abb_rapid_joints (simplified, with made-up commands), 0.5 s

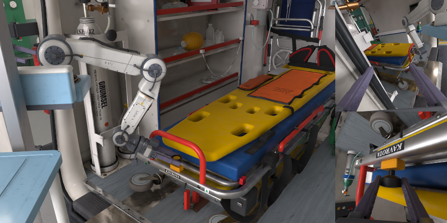R joints 79 98 117 12 -97 8, 306 -583 344, -4 -89 -45, 100 -5 0, 45. L joints 14 40 116 64 86 10, 625 44 714, -14 -96 -24, -96 19 -21, 80. Torso joints 954. Camera -720 -496 985, 92 -5 -39, -6 -100 -2
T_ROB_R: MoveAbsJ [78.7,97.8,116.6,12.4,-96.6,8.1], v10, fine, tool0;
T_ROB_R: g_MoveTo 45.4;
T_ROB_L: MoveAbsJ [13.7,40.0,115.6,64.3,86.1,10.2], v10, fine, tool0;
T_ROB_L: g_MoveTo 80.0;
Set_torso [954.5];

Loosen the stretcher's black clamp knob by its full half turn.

T_ROB_R: MoveAbsJ [78.8,97.8,116.6,12.4,-96.5,8.1], v10, fine, tool0;
T_ROB_R: g_MoveTo 60.5;
